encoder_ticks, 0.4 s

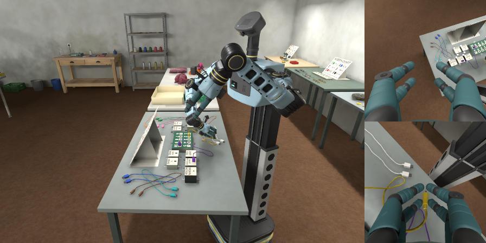R joints 44 43 -92 102 90 -88 -59, 181 -160 140, -73 -1 -69, -32 89 33, 3, tips 19 -10 131, 19 9 131, -19 12 132, -19 -12 132. L joints 86 57 -46 71 -88 99 -119, 575 362 594, 39 -40 -83, -71 -70 0, 40, tips 19 28 131, 19 -28 131, -19 -28 131, -19 28 131. Torso joints 903. Base. Camera 886 1018 888, -34 -84 -43, -92 38 -2
2546,2542,999,3207,3067,1044,1379,3,19,-10,131,19,9,131,-19,12,132,-19,-12,132,3029,2697,1526,2861,1052,3174,690,40,19,28,131,19,-28,131,-19,-28,131,-19,28,131,903,0,0,2048

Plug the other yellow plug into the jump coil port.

2593,2695,1009,3461,2911,1164,1270,2,19,-10,131,19,9,131,-19,-5,125,-19,6,124,3028,2697,1526,2862,1052,3173,690,40,19,28,131,19,-28,131,-19,-28,131,-19,28,131,903,0,0,2048
